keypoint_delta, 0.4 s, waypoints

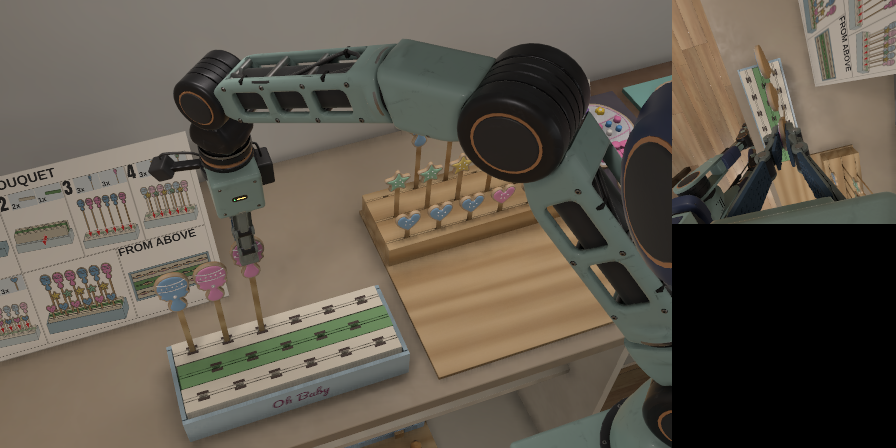R -152 812 655, 0 100 1, -32 -1 95, 7. Base. Camera 1095, -3 76 65, 100 3 0

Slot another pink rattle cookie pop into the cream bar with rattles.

R500509497500500504502501495 B500500500
